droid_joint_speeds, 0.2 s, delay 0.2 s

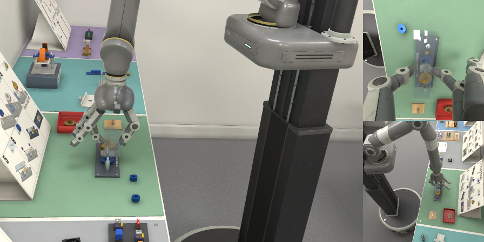R joints 6 55 -1 119 9 6 -8, 488 -52 851, 2 0 -100, 98 -18 2, 38, tips 0 -32 176, 30 106 172, 0 28 177, -30 106 171. Torso joints 935. Camera 750 1143 1502, -33 -84 -43, -94 33 10

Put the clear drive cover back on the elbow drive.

[0.06, 0.08, 0.01, -0.06, -0.01, -0.03, -0.02, 0.85, 0.000, 0.000, 0.000, 0.000, 0.000, 0.000, 0.000, 0.000, 0.000, 0.000, 0.000, 0.000, 0.000]
